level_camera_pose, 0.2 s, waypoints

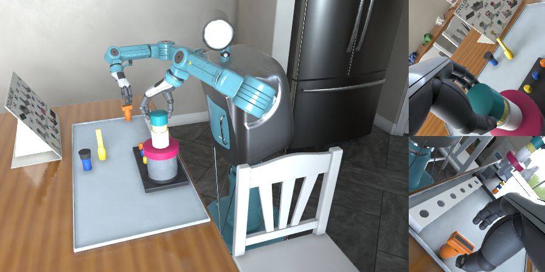R -378 689 1599, 0 100 0, 47 0 -88, 60, tips 15 9 124, 21 84 126, 4 84 126. L -157 533 1108, 1 100 0, 100 -1 -3, 53, tips 15 -13 124, 21 -81 125, 4 -81 125. Base. Camera 804, 0 49 87, 100 0 0
R405672650500600500547500412060t500500500i500500500m500500500 L461633527501600500600499497053t500500500i500500500m500500500 B500500500

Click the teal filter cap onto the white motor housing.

R405672650500600500547500412061t500499500 L461638527501600500600499497038t501484498i499511499m500507499
